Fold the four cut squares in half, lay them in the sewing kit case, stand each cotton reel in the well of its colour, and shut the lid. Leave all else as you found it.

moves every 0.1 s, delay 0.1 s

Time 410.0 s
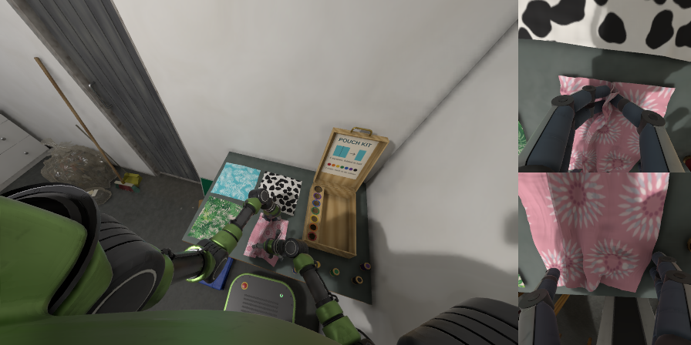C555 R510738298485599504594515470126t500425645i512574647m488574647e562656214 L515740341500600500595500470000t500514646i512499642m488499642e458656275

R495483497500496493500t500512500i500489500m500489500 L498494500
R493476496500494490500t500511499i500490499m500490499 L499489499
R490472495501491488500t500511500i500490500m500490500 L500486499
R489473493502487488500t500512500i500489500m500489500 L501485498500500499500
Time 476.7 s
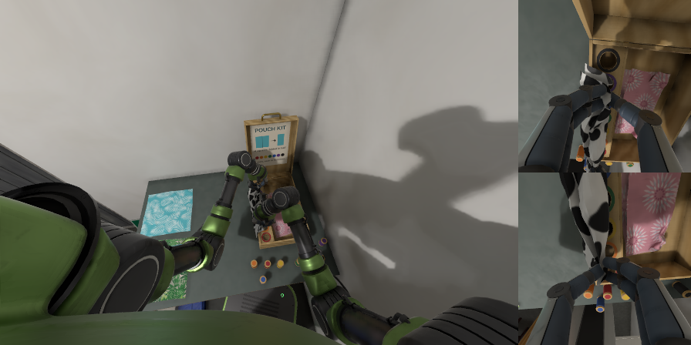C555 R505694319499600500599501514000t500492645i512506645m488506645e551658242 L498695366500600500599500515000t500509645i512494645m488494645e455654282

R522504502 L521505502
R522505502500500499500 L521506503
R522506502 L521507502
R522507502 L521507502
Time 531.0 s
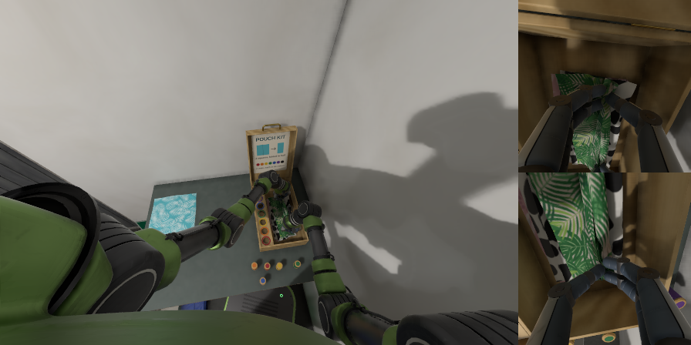C555 R540732323510599501599490513000t500492645i512506645m488506645e555658239 L531732370507600501599493514000t500509645i512494645m488494645e470646297

R486474497500500504500 L487474497500500501500
R485475497499500503500 L486474498
R484475497499500503500 L485474497499500502500
R483475497 L485474497499500503500
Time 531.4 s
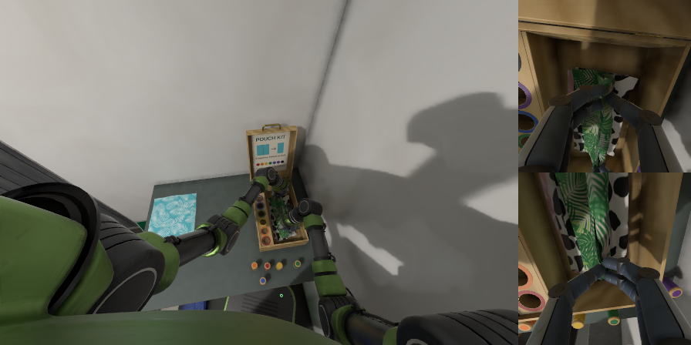C555 R535724322506600501599494513000t500492645i512506645m488506645e555658238 L527724370507600501599493514000t500509645i512494645m488494645e467649292

R483476496500500502500 L484475497499500503500
R482477496500500502500 L483476497500500503500
R481477496500500503500 L482477497500500503500
R480477496 L481477496
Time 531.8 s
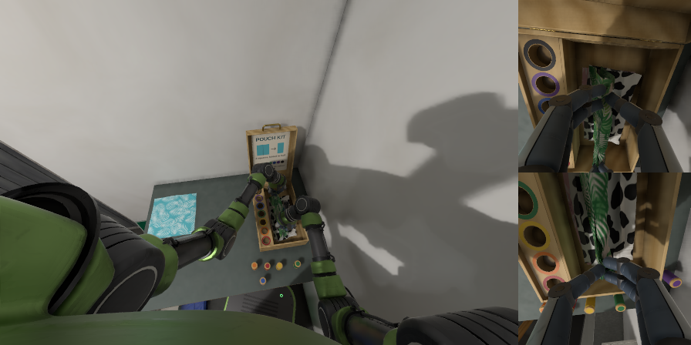C555 R530716321504600501599496513000t500492645i512506645m488506645e554658237 L522716369504600501599496514000t500509645i512494645m488494645e464651289

R479478496 L481477497499500502500
R479479496499500501500 L480478497
R478479496 L480479497
R478480496500499502500 L480479496500500501500
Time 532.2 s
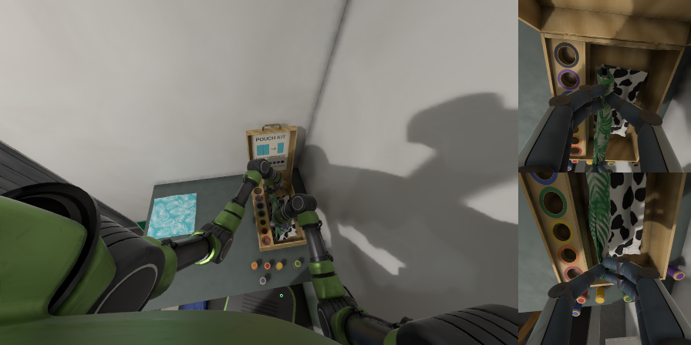C555 R523709320502600501599498513000t500492645i512506645m488506645e554658237 L516709368502600500599498514000t500509645i512494645m488494645e461652287

R477481496 L478480496
R476483495500500501500 L477482496500500501500
R474485495 L476485496500500501500
R473488495 L474488496
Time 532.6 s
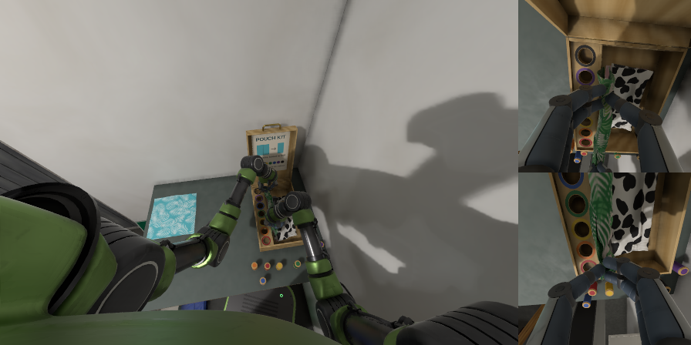C555 R517703319500600501599500514000t500492645i512506645m488506645e553658238 L510703367501600500599499514000t500509645i512494645m488494645e459653284

R472491495 L473491495
R472493495 L472493495
R471495495500500501500 L471495495
R471496495 L471496495
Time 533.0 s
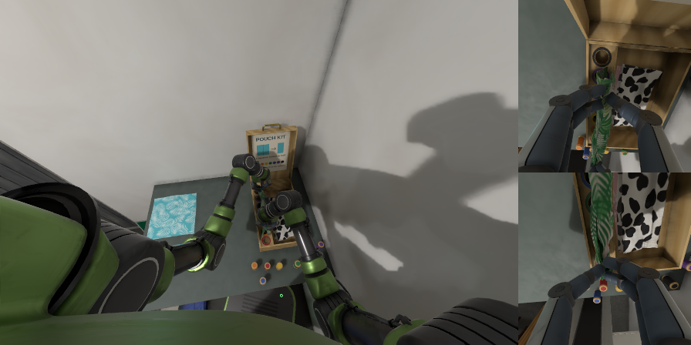C555 R507699318501600500599499514000t500492645i512506645m488506645e552658240 L500699366500600500599500514000t500509645i512494645m488494645e456654282

R471499495 L471499495
R472502495 L472501495
R474505495 L474505495
R478507495 L478507496
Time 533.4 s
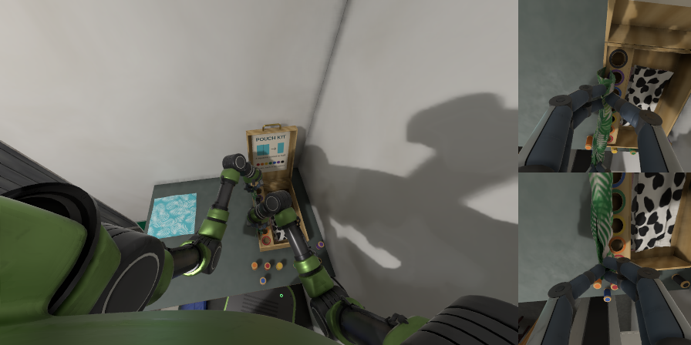C555 R498698317500600500599500514000t500492645i512506645m488506645e550658242 L492698365500600500599500514000t500509645i512494645m488494645e453655279

R484506496 L484507497
R490505497 L489505497
R495503498
hold
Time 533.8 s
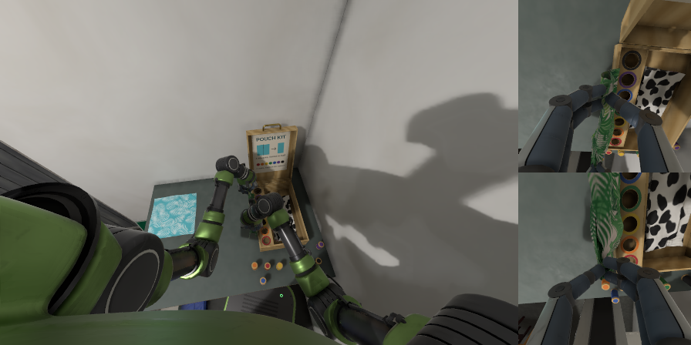C555 R491701316500600500599500514000t500492645i512506645m488506645e549657243 L484701364500600500599500514000t500509645i512494645m488494645e451656277

hold
hold
hold
hold
